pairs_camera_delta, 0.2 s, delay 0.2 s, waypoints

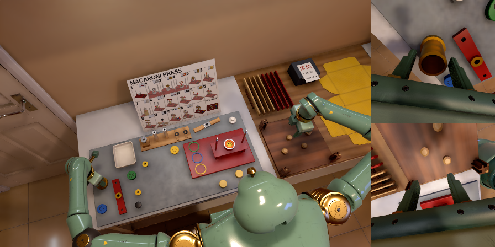R 470 23 1134, 5 44 90, 15 89 -44, 52. L -401 259 1191, 6 44 90, 85 45 -27, 62. Base. Camera 1240, -5 -43 -90

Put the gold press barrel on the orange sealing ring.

R: position x=+0 y=+0 z=+0 rotation rx=+0.5 ry=+0.4 rz=-0.2 | L: position x=+0 y=+0 z=+0 rotation rx=+0.1 ry=+0.0 rz=+0.0 grip=-28 | base forward=+0 left=+0 turn_left=+0.0
